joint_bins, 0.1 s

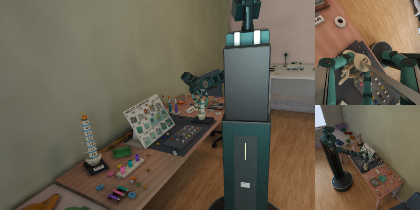R joints -54 55 43 -40 -88 -153, 477 352 194, -3 -51 -86, -97 -20 15, 61, tips 0 -45 153, 43 25 152, -18 11 154. Torso joints 668. Base. Camera -1330 -37 841, 86 38 -33, 36 -93 -12

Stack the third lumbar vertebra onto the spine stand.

128 128 128 128 128 128 80 128 118 129 128 128 128 118 133 132 128 128 128 128
